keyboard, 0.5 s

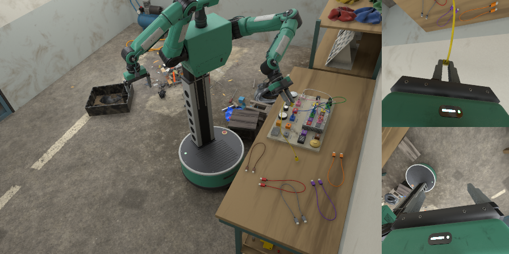R -392 962 1352, 0 100 0, -85 0 -52, 110. L 374 1026 1209, 41 62 -67, 86 0 51, 15. Base. Camera 1471, -8 68 73, 99 12 0

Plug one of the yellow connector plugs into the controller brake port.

L> a1 r18 w2 x15
